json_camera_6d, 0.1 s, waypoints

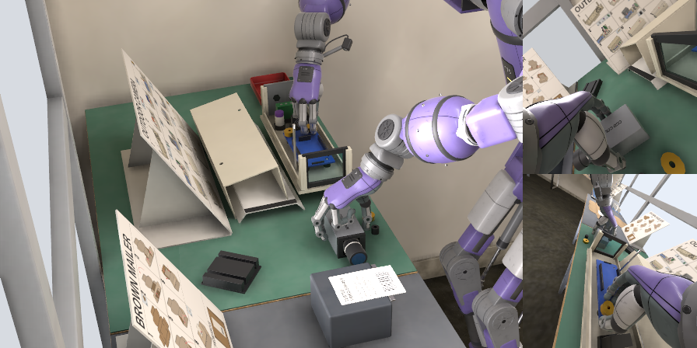R 115 -114 1904, 6 84 54, -26 54 -80, 29, tips 15 24 125, 24 68 125, 6 68 125, -11 42 58. L 163 106 1628, 7 85 52, 98 -17 15, 71, tips 15 -4 125, 24 -89 126, 6 -90 125, -10 -40 66. Base. Camera 959, -6 -85 -53
{"right": {"position": [0.115, -0.114, 1.904], "rotation": [0.963, 0.092, -0.252, -0.261, 0.538, -0.802], "gripper": 0.029, "thumb": [0.015, 0.024, 0.125], "index": [0.024, 0.068, 0.125], "middle": [0.006, 0.068, 0.125], "ring": [-0.011, 0.042, 0.058]}, "left": {"position": [0.163, 0.106, 1.628], "rotation": [-0.210, -0.496, 0.843, 0.975, -0.165, 0.146], "gripper": 0.071, "thumb": [0.015, -0.004, 0.125], "index": [0.024, -0.089, 0.126], "middle": [0.006, -0.090, 0.125], "ring": [-0.010, -0.040, 0.066]}, "base": [0.000, 0.000, 0.000]}

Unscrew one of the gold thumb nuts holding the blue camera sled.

{"right": {"position": [0.116, -0.114, 1.903], "rotation": [0.759, 0.309, -0.573, -0.648, 0.443, -0.620], "gripper": 0.030, "thumb": [0.015, 0.025, 0.125], "index": [0.024, 0.069, 0.125], "middle": [0.006, 0.069, 0.125], "ring": [-0.010, 0.041, 0.065]}, "left": {"position": [0.163, 0.106, 1.628], "rotation": [-0.213, -0.506, 0.836, 0.975, -0.169, 0.146], "gripper": 0.071, "thumb": [0.015, -0.004, 0.125], "index": [0.024, -0.089, 0.126], "middle": [0.006, -0.091, 0.125], "ring": [-0.010, -0.040, 0.066]}, "base": [0.000, 0.000, 0.000]}
